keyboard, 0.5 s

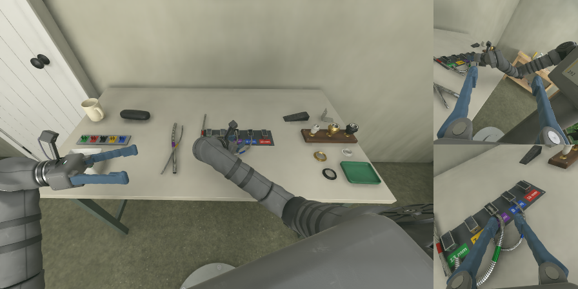R 90 580 525, 48 57 67, 81 0 -58, 39. L -236 386 273, 97 7 23, 24 -36 -90, 124. Camera 624, 0 75 66, 100 0 0

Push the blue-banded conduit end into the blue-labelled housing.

R> d1 f11 w15 q9 x9
